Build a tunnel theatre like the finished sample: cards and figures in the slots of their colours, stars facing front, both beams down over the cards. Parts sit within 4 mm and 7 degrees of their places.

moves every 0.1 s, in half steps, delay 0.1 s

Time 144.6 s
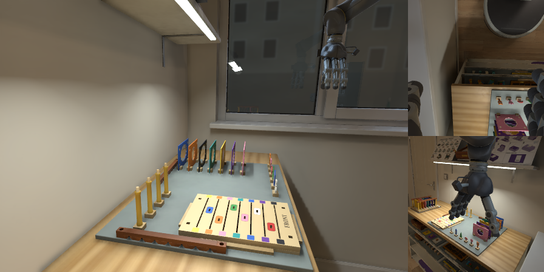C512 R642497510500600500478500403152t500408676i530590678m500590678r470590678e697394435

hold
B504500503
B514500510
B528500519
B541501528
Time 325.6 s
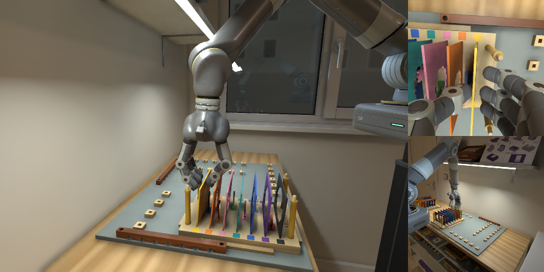C512 R502558385496600502402495520007t500485676i530518678m500515675r470518678e570425420

Rt500508500
Rt500502500
Rt500497500m500500501
R500496500t500490500i500499500m500503503
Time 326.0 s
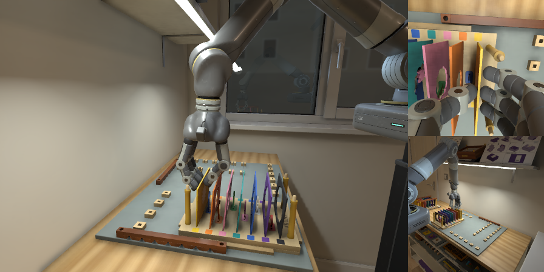C512 R502558385496600502402495520003t500489676i530518678m500515676r470518678e570425420

R500482500t500485500i500506500m500509503r500506500
R500466500t500487500
R495460495m500506500
R490466488
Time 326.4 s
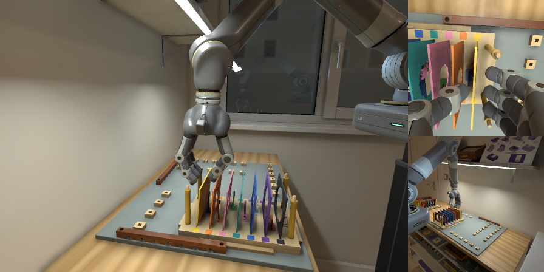C512 R502552385495600502402495520025t500475676i530524678m500523678r470524678e573422420

R490480488500494500500
R493492495500488500500m500501500
R496498499500486498500e495508509
R496500497500486498500
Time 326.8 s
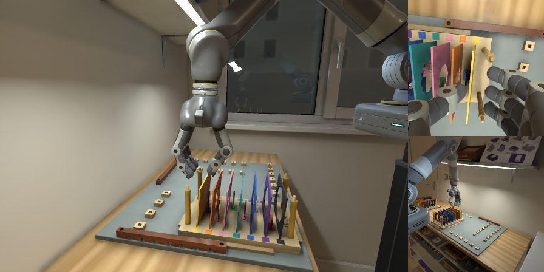C512 R500550383496600502401496513028t500473676i530524678m500524678r470524678e573422420

R497500495500486500500
R497500495500484500500
R495500493500480500500
R487500490500474500500
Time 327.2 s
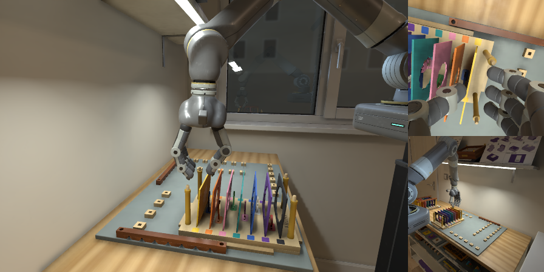C512 R499550382496600501400496497028t500473676i530524678m500524678r470524678e572423421

R484500483500468498500
R483500481500464498500
R481500481500462500500
R481500481500462500500
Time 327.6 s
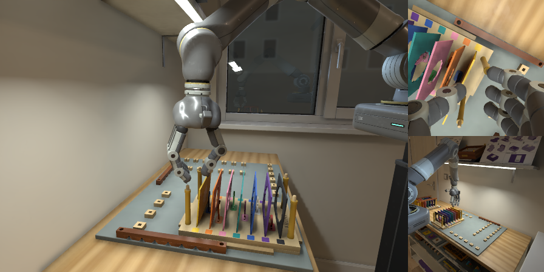C512 R495550378496600501404497473028t500473676i530524678m500524678r470524678e569427421

R481500479500462498500
R481500479500464498500
R481500481500464500500
R481500481500462500500e484522500
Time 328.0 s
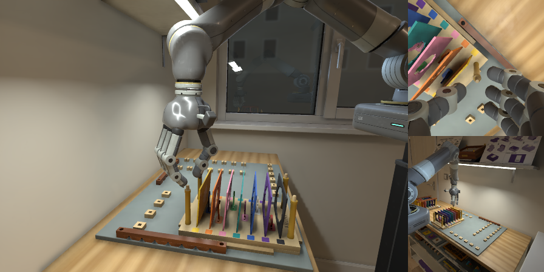C512 R490550373498600500417498444028t500473676i530524678m500524678r470524678e565431420

R481500481500462500500e484524500
R480502483500464500500e484522496
R484500483500470500500e487518492
R490500488500474500500e491514493
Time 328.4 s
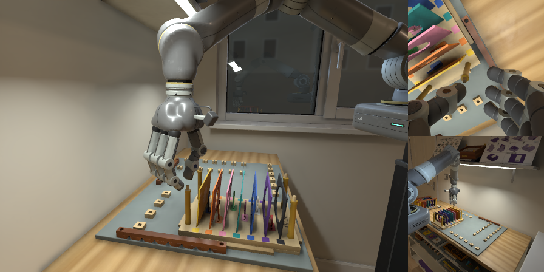C512 R487550370498600500432498426028t500473676i530524678m500524678r470524678e562436419

R491500491500474500500e493512495
R491500493500476500500e492512497
R491500493502476500500e490512496
R491502491502476500500e491512495
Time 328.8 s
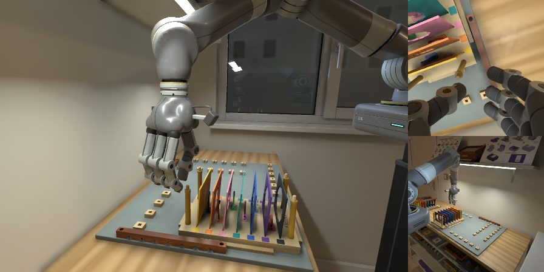C512 R485550368499600500448499415028t500473676i530524678m500524678r470524678e560439418

R491502491500476500500
R493504493500476498500
R493504493500476498500
R493504493500476500500
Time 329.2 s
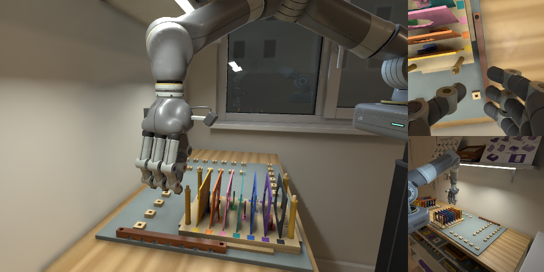C512 R483551366500600500465500407028t500473676i530524678m500524678r470524678e559442417

R493504493500476500500
R491508493500476500500
R486528486500486500500
R481548479500496500500
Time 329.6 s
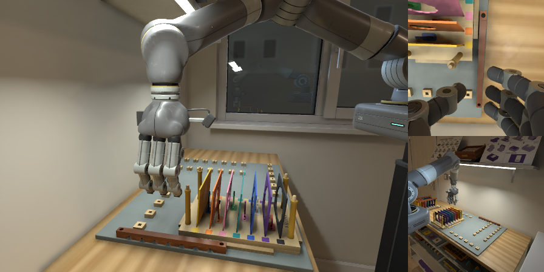C512 R481554364500600500480500402028t500473676i530524678m500524678r470524678e556446415

R486562484
R493566493
R498556500
R500542502
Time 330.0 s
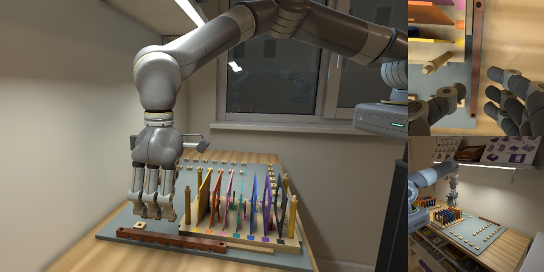C512 R479567361500600500480500402028t500473676i530524678m500524678r470524678e553455411

R500522500
R502506500
hold
hold
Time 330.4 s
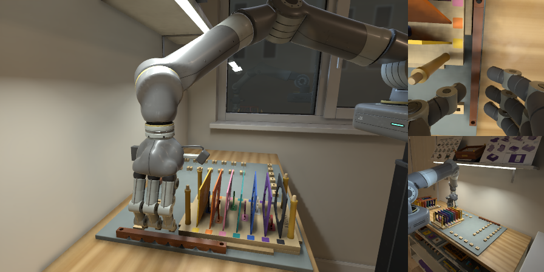C512 R479570362500600500480500402028t500473676i530524678m500524678r470524678e552456411

R500516500
R500532500e493524503
R500540500
R498540502
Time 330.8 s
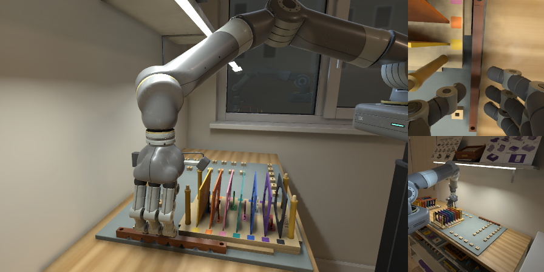C512 R479576362500600500480500402028t500473676i530524678m500524678r470524678e551460411

R500538500
R500532500
R502518500
hold
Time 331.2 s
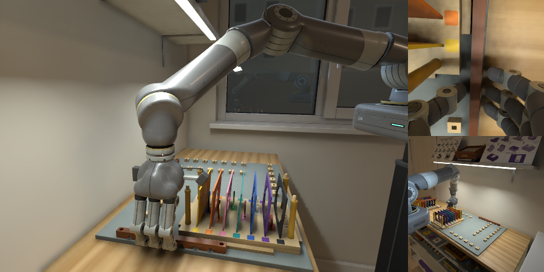C512 R479582362500600500480500402028t500473676i530524678m500524678r470524678e550464411

R500498500
hold
Rt500504500i500495500m500496500r500495500
Rt500505500i500494500m500495500r500494500
Rt500505500i500494500m500495500r500494500
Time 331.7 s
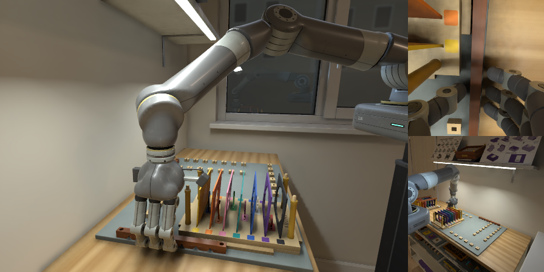C512 R479582362500600500480500402025t500475676i530522678m500523678r470522678e550464411

Rt500505500i500494500m500495500r500494500
Rt500505500i500494500m500495500r500494500
Rt500505500i500494500m500495500r500494500
Rt500499500i500499499m500495500r500499499
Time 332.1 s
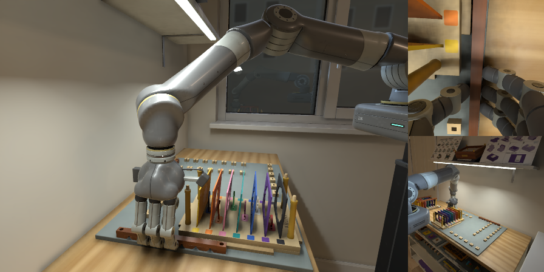C512 R479582362500600500480500402014t500479676i530516679m500516678r470516679e550464411

Rm500498500
Rt500510496i500494497m500496498r500494497
Rt500520492i500489497m500493497r500489497
Rt500526488i500486495m500489495r500486495
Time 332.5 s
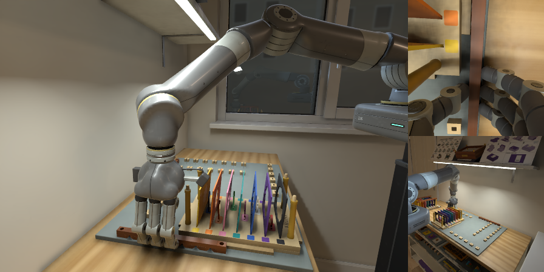C512 R479582362500600500480500402011t500480676i530514678m500515678r470514678e550464411

Rr500486495
Rt500524489
Ri500486495
hold
R500496500
R500480500
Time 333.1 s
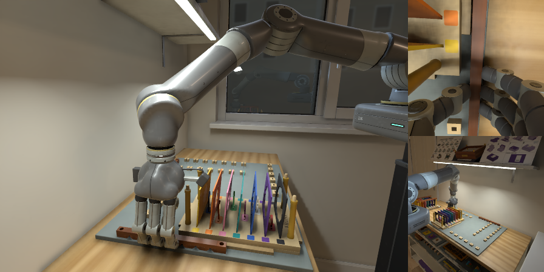C512 R479582362500600500480500402010t500481675i530514678m500515678r470514678e550464411

R500458500
R500434500
R502416500
R512410502e520444515
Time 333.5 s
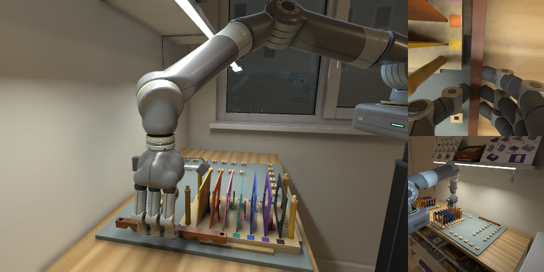C512 R479571362499600500480500402010t500481675i530514678m500515678r470514678e553455412

R524412504
R541426508
R559440509498500500500
R577460510496500499500
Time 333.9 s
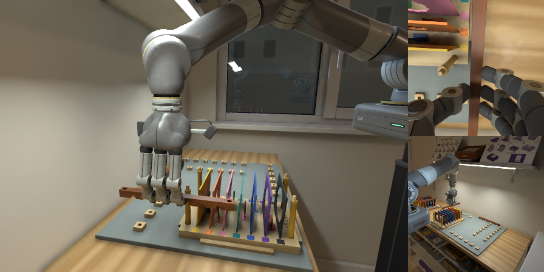C512 R488552363499600499480499402010t500481675i530514678m500515678r470514678e560440417

R587478515496500499500
R595492515496500497500e542448545
R597498515496500497500t500523490i500485494r500485494
R585500513496500499500
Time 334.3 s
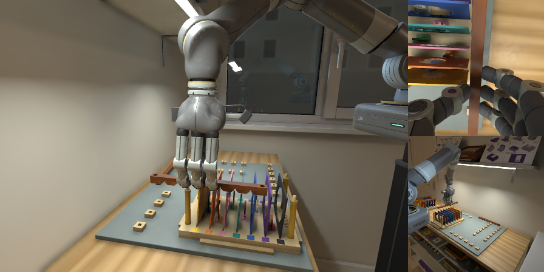C512 R505549365499600497480496402010t500481675i530514678m500515678r470514678e569427426

R565500510496500499500
R540504506
R520508503
hold
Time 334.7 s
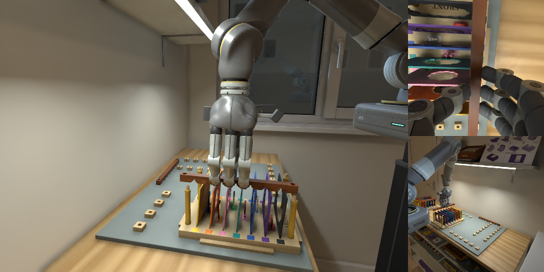C512 R518550368498600495480494402010t500481675i530514678m500515678r470514678e574423429

hold
R500500500
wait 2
R500502500
R500506500
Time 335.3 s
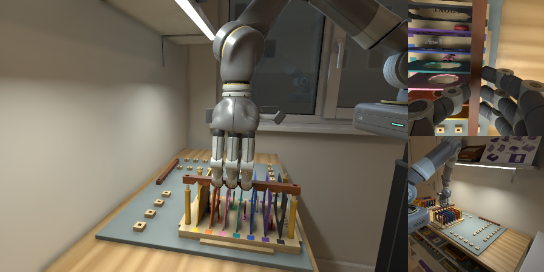C512 R518551367499600495480494402010t500481675i530514678m500515678r470514678e574423429

R500508500
R500506500
R502506500
R502508500
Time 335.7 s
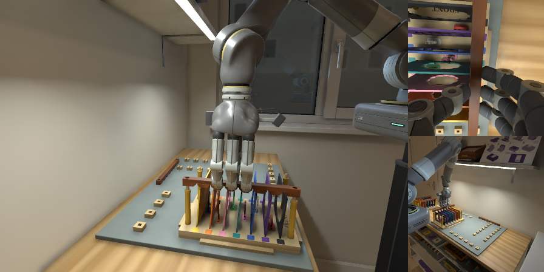C512 R518552367499600495480494402010t500481675i530514678m500515678r470514678e573424429

R502506498
R504502499
R506502499
R506504499
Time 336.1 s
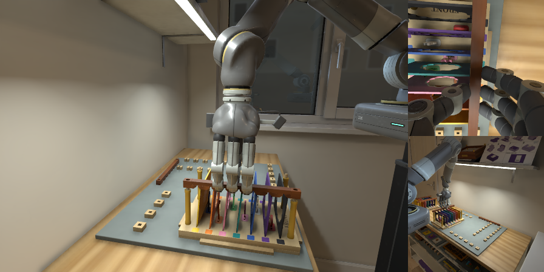C512 R519553367499600495480494402010t500481675i530514678m500514678r470514678e573424429

R502504500
R498504500
R496504499
R496504499
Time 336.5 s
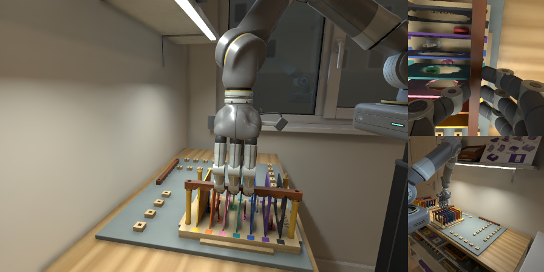C512 R519554367499600495480494402010t500481675i530514678m500514678r470514678e572424428

R496504501
R498504502t500522491
hold
R500502500
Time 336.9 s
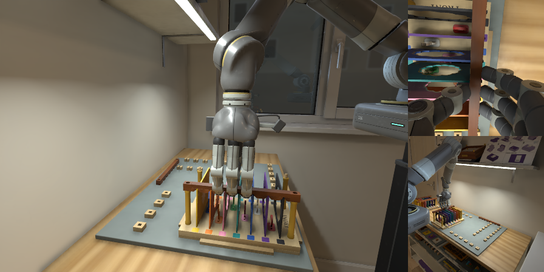C512 R518555367499600495480494402010t500481676i530514678m500514678r470514678e572425428

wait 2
Rt500512496i500492497m500495498r500492497
Rt500501500i500499500m500499500r500499500
Rt500499500i500501500m500502500r500501500
Rt500497500i500503500m500503500r500503500
Rt500497500i500504500m500504500r500504500
Rt500494500i500509500m500507500r500509500
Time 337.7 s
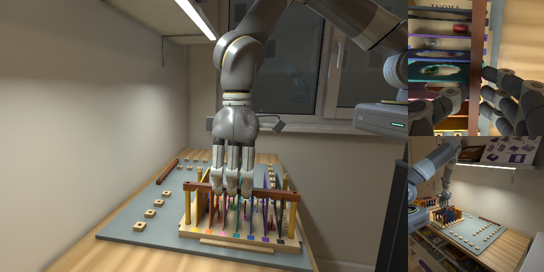C512 R518555367499600495480494402018t500477676i530518679m500518678r470518678e572425428

Ri500507500r500507500
Rt500498500
hold
hold
hold
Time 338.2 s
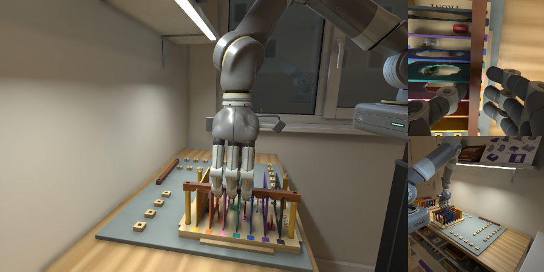C512 R518555367499600495480494402026t500474676i530524679m500523678r470524678e572425428

hold
R500484500t500499500m500501500r500501500
R497468504
R494466513m500501500
R490476523500502500500
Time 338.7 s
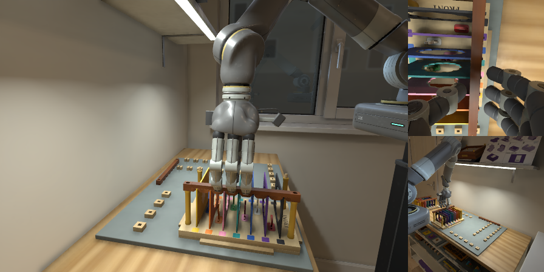C512 R518550368499600495480494402027t500473676i530524679m500524678r470525678e574422429

R488488524500508500500
R487496528500518502500
R478500551498528502500e510500526
R466500578498534502500e512504538
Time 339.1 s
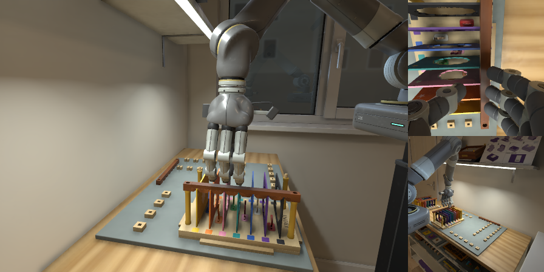C512 R513548378497600494464493407028t500473676i530524679m500524678r470525678e577421433

R459500593497536504500
R457500593497538504500
R460500591497538504500
R459502593500538502500
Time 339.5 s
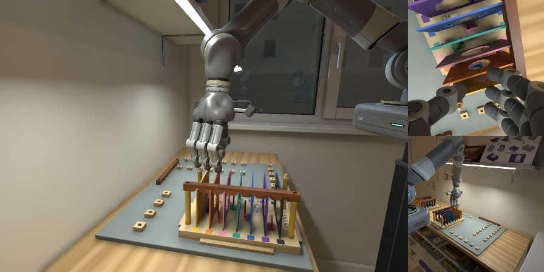C512 R505548396493600494442491419028t500473676i530524679m500524678r470525678e580422441

R459500593500538502500
R458500591499536504500
R460500591499536504500e503514531
R460500591497538504500
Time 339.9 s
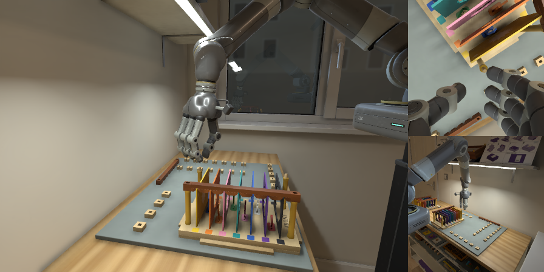C512 R496548417490599495422489438028t500473676i530524679m500524678r470525678e580424447

R459500593497538504500
R457500593499538504500
R458500591499538504500
R458500591499538504500
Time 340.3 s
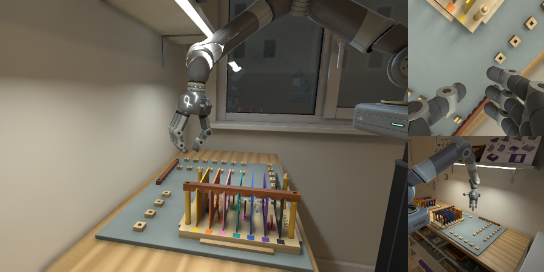C512 R486549437486599497408486464028t500473676i530524679m500524678r470525678e579429451

R459500593499536504500
R460500589499536504500
R463498579499536504500e489530519
R469500566499534504500e490528515
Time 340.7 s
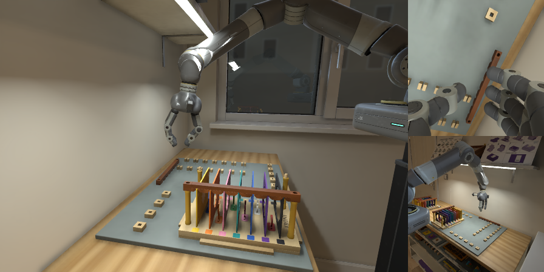C512 R478548456484599500402484491028t500473676i530524679m500524678r470525678e577435455

R479500545499530504500e491516503
R487502528500528502500
R487508530500522502500
R482516540500514502500
